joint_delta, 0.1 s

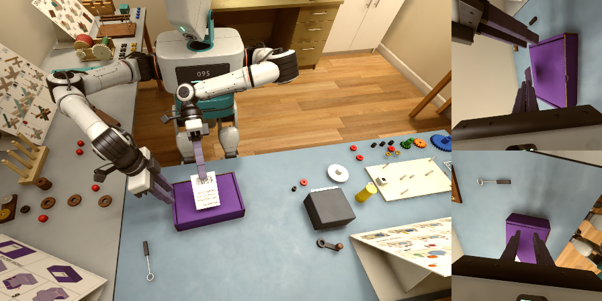R joints 114 36 -106 76 -59 78 -58, 561 -156 130, 8 31 -95, -99 -7 -11, 35. L joints 117 2 -103 104 -120 89 19, 531 -44 170, 83 6 -56, -56 -4 -83, 0. Torso joints 230. Base. Camera 880 -28 771, -58 9 -81, 15 99 1

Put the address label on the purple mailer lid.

L496500496502495498503500 B500500500
